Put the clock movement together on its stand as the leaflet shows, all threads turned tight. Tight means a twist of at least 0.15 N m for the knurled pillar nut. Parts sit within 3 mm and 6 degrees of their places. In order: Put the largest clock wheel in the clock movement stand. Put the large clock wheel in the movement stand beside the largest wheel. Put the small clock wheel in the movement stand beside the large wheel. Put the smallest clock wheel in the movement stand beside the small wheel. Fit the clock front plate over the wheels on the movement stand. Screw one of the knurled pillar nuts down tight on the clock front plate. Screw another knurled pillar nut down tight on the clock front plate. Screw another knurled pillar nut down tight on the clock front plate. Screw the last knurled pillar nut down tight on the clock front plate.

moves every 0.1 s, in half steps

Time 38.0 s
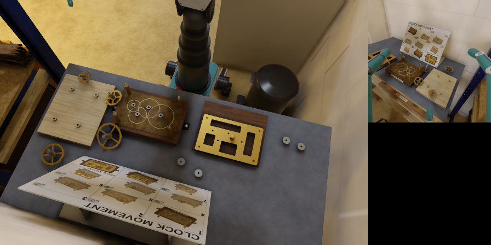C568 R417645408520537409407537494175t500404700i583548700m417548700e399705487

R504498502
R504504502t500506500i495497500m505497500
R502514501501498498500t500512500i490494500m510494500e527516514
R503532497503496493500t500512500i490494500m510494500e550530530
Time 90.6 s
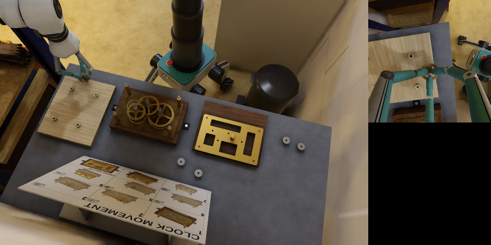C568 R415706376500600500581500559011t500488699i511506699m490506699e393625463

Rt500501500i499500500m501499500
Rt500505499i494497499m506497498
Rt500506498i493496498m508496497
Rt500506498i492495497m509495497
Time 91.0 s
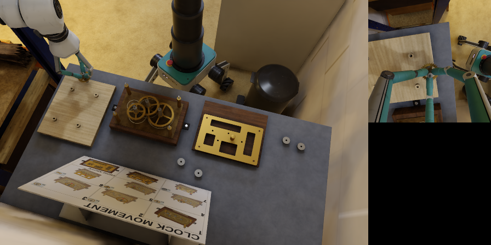C568 R415706376500600500581500559008t500490698i510506699m491505699e393625463

hold
hold
R502482501
R502464501
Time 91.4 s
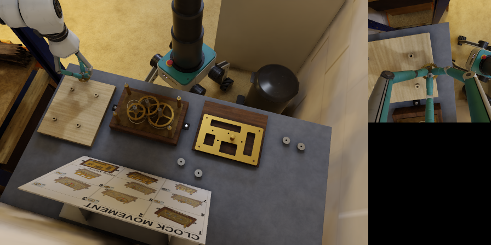C568 R415705377500600500581500559008t500490699i510505699m492505699e393625463

R503432499
R507406499
R520392489
R539398480
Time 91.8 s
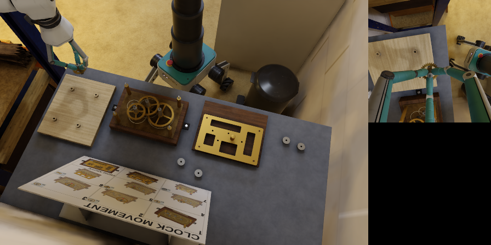C568 R416690376500600500581500559008t500490699i510505699m492505699e391619462

R568422464
R589450449
R605474442
R609488438
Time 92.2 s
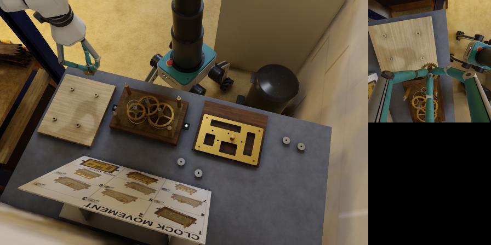C568 R430681367500600501581500559008t500490699i510505699m492505699e397614452

R611496438
R609502438
R606510439
R600522443
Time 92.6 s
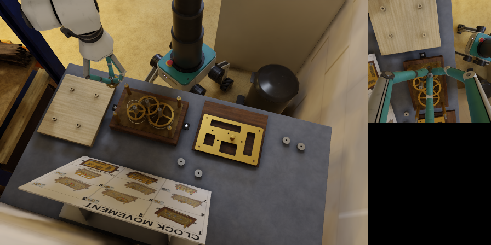C568 R448682357500600501581500559008t500490699i510505699m492505699e411613439

R582540456
R556552471
R530548486
R512534497
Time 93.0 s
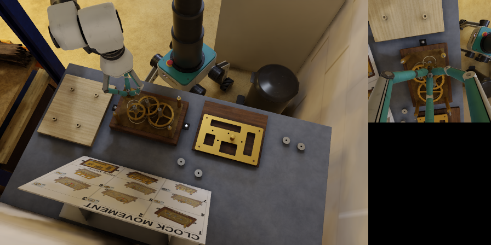C568 R458691352500600501581500559008t500490699i510505699m492505699e422615434

R504518500
hold
hold
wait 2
R499502502
